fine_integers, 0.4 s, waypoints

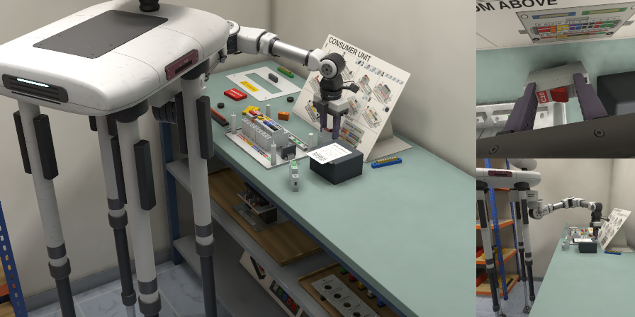R 602 -338 63, 0 -1 -100, -40 -92 1, 44. Base. Camera -1208 -1036 1077, 75 43 -50, 48 -87 -3
60186,-33778,6336,30657,-6437,9,4415,0,0,0

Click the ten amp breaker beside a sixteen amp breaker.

59284,-32757,12372,29783,-9729,39,3512,-6,-6,0
